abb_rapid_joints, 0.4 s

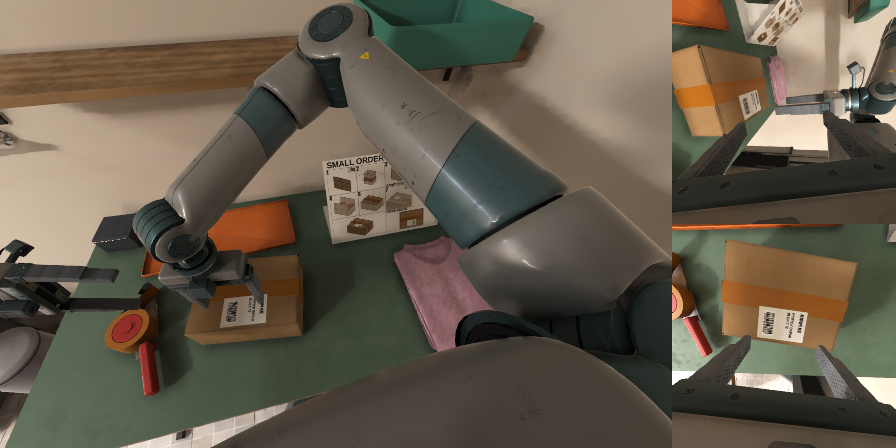R joints 101 -3 -112 114 91 -65 -49, 399 111 1031, 1 0 -100, -27 -96 -1, 109. L joints 34 64 -42 91 -38 86 -4, 469 301 1087, -26 -93 -27, -8 -26 96, 128. Torso joints 845. Base. Head -22 52. Camera 125 -25 1563, 57 -23 -79, -37 -93 0
T_ROB_R: MoveAbsJ [101.5,-3.4,-111.9,113.9,91.0,-64.8,-49.1], vmax, fine, tool0;
T_ROB_R: g_MoveTo 108.6;
T_ROB_L: MoveAbsJ [33.5,63.8,-41.8,91.3,-37.7,86.2,-3.8], vmax, fine, tool0;
T_ROB_L: g_MoveTo 127.8;
Set_torso [844.9];
Set_base [0.0,0.0,0.0];
Set_head [-22.0,51.9];

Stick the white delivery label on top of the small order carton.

T_ROB_R: MoveAbsJ [104.5,-1.2,-110.2,122.4,91.6,-65.5,-43.3], vmax, fine, tool0;
T_ROB_R: g_MoveTo 127.6;
T_ROB_L: MoveAbsJ [33.6,63.7,-41.8,91.1,-37.7,86.4,-3.9], vmax, fine, tool0;
Set_base [0.0,-0.1,0.0];
